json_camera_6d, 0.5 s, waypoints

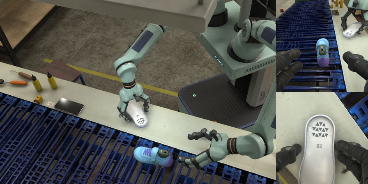R -11 104 1608, 16 77 62, -91 37 -22, 75, tips 0 -55 176, 15 40 178, -15 45 178. L 202 224 1300, -76 15 63, 36 -71 61, 89, tips 0 56 177, 15 -55 178, -15 -55 178. Camera 1302, -10 -65 -75
{"right": {"position": [-0.011, 0.104, 1.608], "rotation": [0.392, 0.528, -0.754, -0.906, 0.365, -0.215], "gripper": 0.075, "thumb": [0.000, -0.055, 0.176], "index": [0.015, 0.040, 0.178], "middle": [-0.015, 0.045, 0.178]}, "left": {"position": [0.202, 0.224, 1.300], "rotation": [-0.536, -0.687, -0.490, 0.358, -0.711, 0.606], "gripper": 0.089, "thumb": [0.000, 0.056, 0.177], "index": [0.015, -0.055, 0.178], "middle": [-0.015, -0.055, 0.178]}}

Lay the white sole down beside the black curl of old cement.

{"right": {"position": [-0.012, 0.087, 1.591], "rotation": [0.392, 0.523, -0.757, -0.907, 0.360, -0.220], "gripper": 0.099, "thumb": [0.000, -0.065, 0.176], "index": [0.015, 0.059, 0.178], "middle": [-0.015, 0.059, 0.178]}, "left": {"position": [0.202, 0.224, 1.300], "rotation": [-0.536, -0.687, -0.490, 0.358, -0.711, 0.606], "gripper": 0.090, "thumb": [0.000, 0.057, 0.177], "index": [0.015, -0.055, 0.178], "middle": [-0.015, -0.056, 0.178]}}
